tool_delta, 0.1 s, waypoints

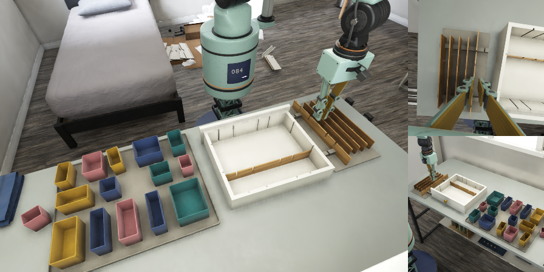R 404 604 632, -2 100 -1, -96 -2 -28, 13. Camera 713, -4 75 66, 100 5 0

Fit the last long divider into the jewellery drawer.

R497493518502499496500
